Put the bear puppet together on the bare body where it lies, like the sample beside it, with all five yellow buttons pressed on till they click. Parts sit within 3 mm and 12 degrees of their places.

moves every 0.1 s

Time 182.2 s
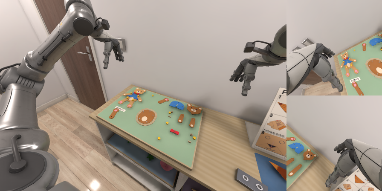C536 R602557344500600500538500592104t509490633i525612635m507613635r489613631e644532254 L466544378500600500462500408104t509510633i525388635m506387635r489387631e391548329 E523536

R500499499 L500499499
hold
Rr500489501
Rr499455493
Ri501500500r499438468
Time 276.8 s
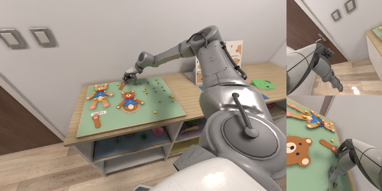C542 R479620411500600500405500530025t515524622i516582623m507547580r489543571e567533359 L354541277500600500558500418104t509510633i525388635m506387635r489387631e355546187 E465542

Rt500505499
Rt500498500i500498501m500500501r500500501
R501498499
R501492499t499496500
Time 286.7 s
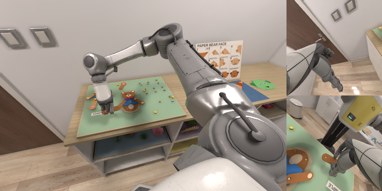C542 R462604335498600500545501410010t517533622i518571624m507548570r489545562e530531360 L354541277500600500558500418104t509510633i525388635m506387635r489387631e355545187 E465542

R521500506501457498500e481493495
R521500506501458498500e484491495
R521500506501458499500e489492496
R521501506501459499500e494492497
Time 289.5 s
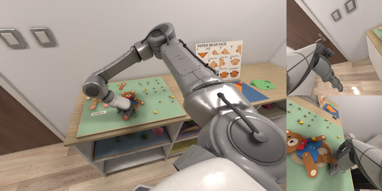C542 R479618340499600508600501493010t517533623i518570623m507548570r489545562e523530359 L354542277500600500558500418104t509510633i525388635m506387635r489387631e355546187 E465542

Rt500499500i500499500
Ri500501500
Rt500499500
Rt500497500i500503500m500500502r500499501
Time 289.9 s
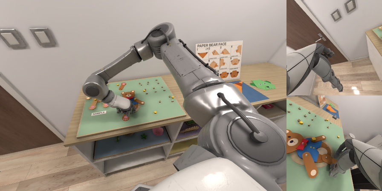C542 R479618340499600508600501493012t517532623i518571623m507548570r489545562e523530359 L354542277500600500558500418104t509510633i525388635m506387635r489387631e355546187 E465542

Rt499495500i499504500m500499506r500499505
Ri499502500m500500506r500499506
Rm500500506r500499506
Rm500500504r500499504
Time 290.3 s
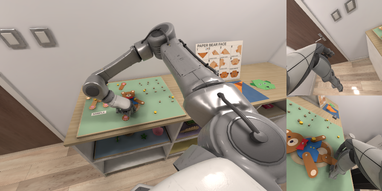C542 R479618340499600508600501493017t516527623i517574623m507547578r489544569e523530359 L354542277500600500558500418104t509510633i525388635m506387635r489387631e355546187 E465542

Rt500500499m500500503r500500503
Rm500500502
Rr500500501
hold
R501496499
R501490499
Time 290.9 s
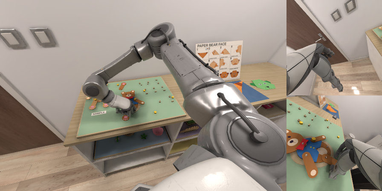C542 R479618340499600508600501493017t516527622i517574623m507547580r489543571e523530358 L354542277500600500558500418104t509510633i525388635m506387635r489387631e355546187 E465542

R501483502500499500500
R500477505500497500500
R497475514500492500500t500503500i500497500
R492475526500484500500t500501500i500498500e499475493
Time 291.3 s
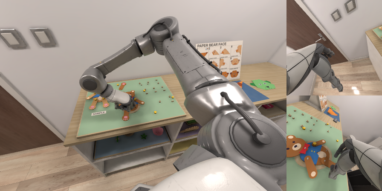C542 R478609343499600508600501498016t516528622i517573623m507547580r489543571e525525358 L354542277500600500558500418104t509510633i525388635m506387635r489387631e355546187 E465542

R487480539500476499500t500504500i501496499m500500497r500500497e493472490
R482489551499470498500t500502500i500498500m500500501r500500501e492481492
R480496558499466498500m500500501r500500501
R480499561499463498500t500504499i500496499m500500498r500500498
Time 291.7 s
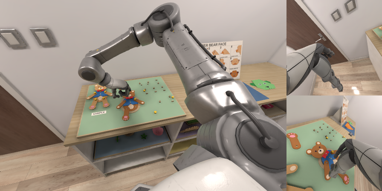C542 R471604363499600505593500538012t516531622i518571623m507547580r489543571e523517355 L354542277500600500558500418104t509510633i525388635m506387635r489387631e355546187 E465542

R480500561499463498500t500500501i500500501m500500501r499500500
R480500560499463499500t500499501i500501501m500500501r500500501
R480499559500464500500
R482499557500466500500
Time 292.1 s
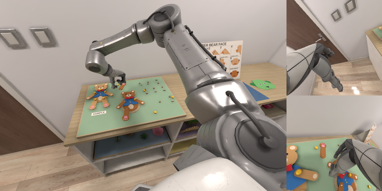C542 R462604387500600501561500579012t516531622i518571624m507547580r489543571e524518356 L354541277500600500558500418104t509510633i525388635m506387635r489387631e355546187 E465542

R484502550500471500500
R487506540500477501500
R491509529501484501500
R495510519501491501500
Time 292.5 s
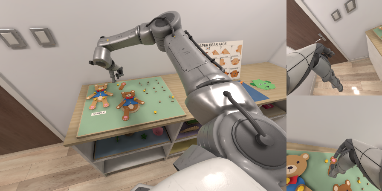C542 R456606405501600499531500595012t516531622i518571624m507547580r489543571e526523357 L354541276500600500558500418104t509510633i525388635m506387635r489387631e355546187 E465542

R497508510
R499504503
hold
hold
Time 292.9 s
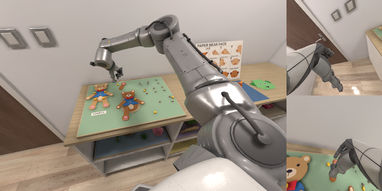C542 R454608407500600500528500596012t516531622i518571624m507547580r489543571e525525358 L354541276500600500558500418104t509510633i525388635m506387635r489387631e355545187 E465542

hold
hold
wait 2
R502504500t500501500i500499500
R503510501t500504499i500496499m500500499r500500499
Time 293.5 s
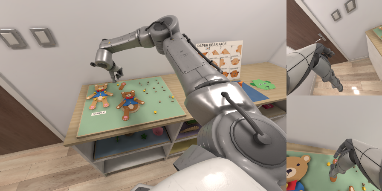C542 R455610407500600500529500596011t516531622i518570624m507547580r489543571e525525358 L354541276500600500558500418104t509510633i525388635m506387635r489387631e355546187 E465542

R503513502t500502500i500498500m500500501r499500500
R502513501t500502499i500498499m500500501r499500500
R501512500t500504499i501496498m500500498r500500498
R501511499t500501500i500499500m499500500r501500500
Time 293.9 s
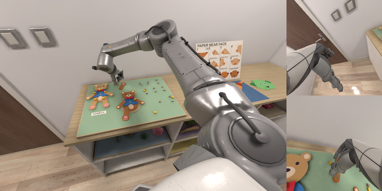C542 R455615408500600500529500596005t517535621i519566622m507547579r489544570e524528358 L354541276500600500558500418104t509510633i525388635m506387635r489387631e355545187 E465542

R501510500m500500501
R501509500
R501505500
hold
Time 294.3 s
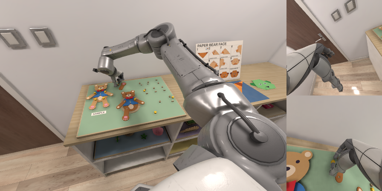C542 R455619408500600500529500596006t517534622i518568624m507547580r489543571e523531359 L354541276500600500558500418104t509510633i525388635m506387635r489387631e355545187 E465542

hold
Rt500503500i500497500
Rt501504500i501495500
Rt501504500i501495500
Rt501504500i501495500
Rt500499500i500498500
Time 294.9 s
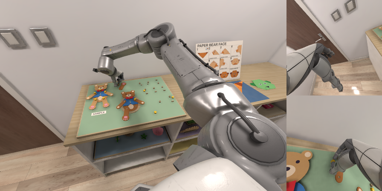C542 R455619408500600500529500596001t518538622i519563624m507547580r489543571e523531359 L354541276500600500558500418104t509510633i525388635m506387635r489387631e355545187 E465542

Rt500502499i500497498m500500499
Rt500503499i500497498m500500497r500500497
Rt500505499m500500496
Rm500500496r500500497
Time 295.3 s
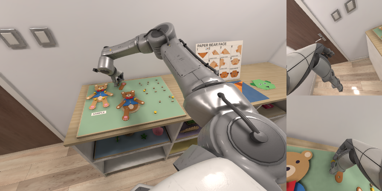C542 R455618408500600500529500596000t518538622i519562623m507547577r489544569e523531359 L354541276500600500558500418104t509510633i525388635m506387635r489387631e355546187 E465542

Rm500500497r500500497
Rt500503499m500500497
Rt500503499m500501498r500501498
Rt500503499
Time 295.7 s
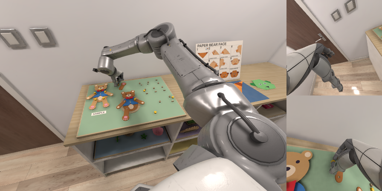C542 R455618408500600500529500596000t518538622i519562623m507547573r489544565e523531359 L354541276500600500558500418104t509510633i525388635m506387635r489387631e355546187 E465542

R502498499t500503499
R502495499
R501489500
R501484500
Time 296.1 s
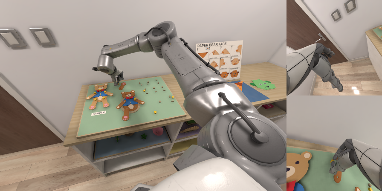C542 R455616408500600500529500596000t518539622i519562623m507548573r489545565e524529358 L354541276500600500558500418104t509510633i525388635m506387635r489387631e355545187 E465542

R503479496500501501500
R506476488500505501500
R510476477500511500500
R515480463500518500500
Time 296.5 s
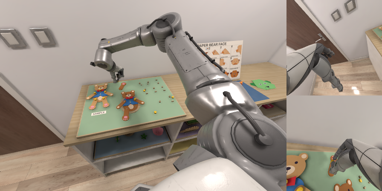C542 R458607402499600500539500592000t518539622i519562623m507548573r489545565e527523357 L354541276500600500558500418104t509510633i525388635m506387635r489387631e355545187 E465542

R520487451500525500500
R523494443499529499500
R524499442499531499500t500503499
R524501443499530499500t500504498i501497499m500500499r500500499
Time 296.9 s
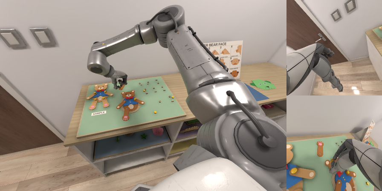C542 R467604379498600501572500569000t518539622i519562623m507548573r489545565e527518356 L354541277500600500558500418104t509510633i525388635m506387635r489387631e355546187 E465542

R521504450499526499500t500504498
R517509460498519499500t500504499m500500498r500501498
R513513471498513499500t500504499i500496498
R508514482t500504499
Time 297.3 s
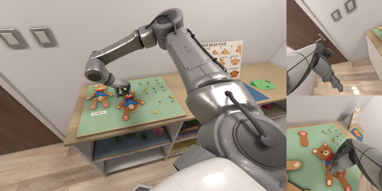C542 R473608364499600501587500549000t518540622i519562624m507548571r489545563e527520357 L354541277500600500558500418104t509510633i525388635m506387635r489387631e355546187 E465542

R505510490499503500500t500504499
Rt500502499i501497499
Rt500502499m500500501r500500501
R501500500t500502499m500500502r500499502
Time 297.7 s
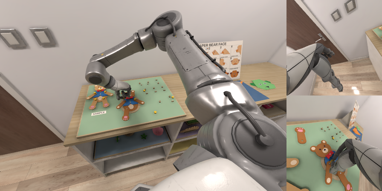C542 R474610362499600500588501548000t518539622i519562624m507548572r489545563e527522357 L354541277500600500558500418104t509510633i525388635m506387635r489387631e355546187 E465542

R501500500t500503499
hold
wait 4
R501503499500500499500
R502507499500501499500
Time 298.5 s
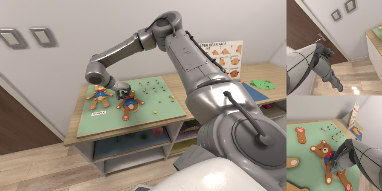C542 R473611362500600500588500548000t518539622i519562624m507548573r489545565e526522357 L354541277500600500558500418104t509510633i525388635m506387635r489387631e355546187 E465542

R502508499
R502507500e496503500
R501506500
R501505499
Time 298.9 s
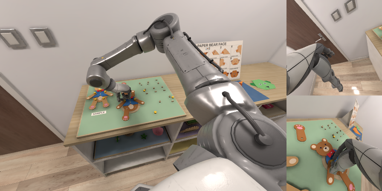C542 R474614362500600500588500547000t518539622i519562624m507548573r489545565e525524357 L354542277500600500558500418104t509510633i525388635m506387635r489387631e355546187 E465542

R501503499
Rt500503499
Rt500502499
hold
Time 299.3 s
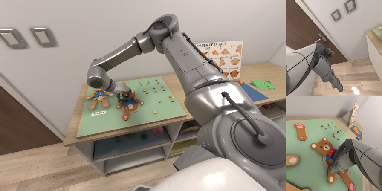C542 R474615362500600500588500547000t518540622i519562624m507548573r489545565e524524357 L354542277500600500558500418104t509510633i525388635m506387635r489387631e355546187 E465542

hold
Ri500498499
Rt500501500i500499500
Rt500499500i500501500
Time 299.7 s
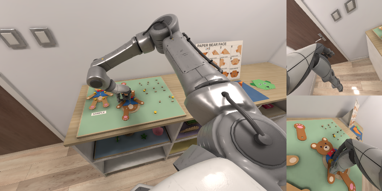C542 R474615362500600500588500547000t518540622i519562624m507548573r489545565e524524357 L354542277500600500558500418104t509510633i525388635m506387635r489387631e355546187 E465542

hold
Rt500498500i500502500
Rt499496500i499504500m500499503r500499503
Ri499504500m500499505r500499505
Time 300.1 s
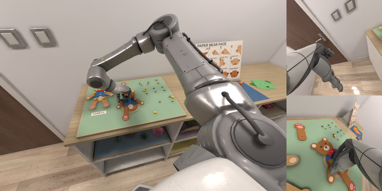C542 R474615362500600500588500547002t518537622i519564624m507547574r490544566e525524357 L354542277500600500558500418104t509510633i525388635m506387635r489387631e355546187 E465542

Rm499500505r500499505
hold
R501497500m500500502
R502494500m500500502r500500501
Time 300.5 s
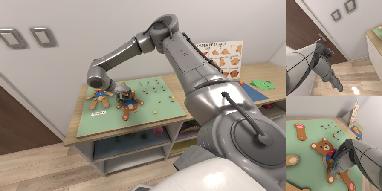C542 R474615362500600500588500547005t517535622i518567624m507547578r490543570e525524357 L354542277500600500558500418104t509510633i525388635m506387635r489387631e355546187 E465542

R502492500
R503493499
hold
hold
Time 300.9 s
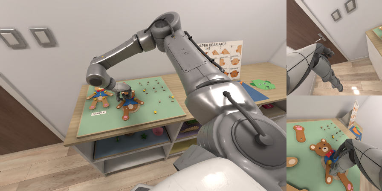C542 R474612362500600500588500547005t517535622i518567624m507547580r490543571e526523357 L354542277500600500558500418104t509510633i525388635m506387635r489387631e355546187 E465542

R501499500
Rt500502501i500496500
Rt501504501i501495500
Rt501504500i501495500
Rt501506500i501494500
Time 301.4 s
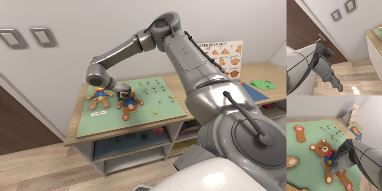C542 R474612362500600500588500547000t518539623i519563624m507547580r490543571e526523357 L354542277500600500558500418104t509510633i525388635m506387635r489387631e355546187 E465542

Rt501505500i500495500
Rt501505500i500494500
R501501500t500502499i500497499
R501504500t501509496i502491495m500500498r500501498
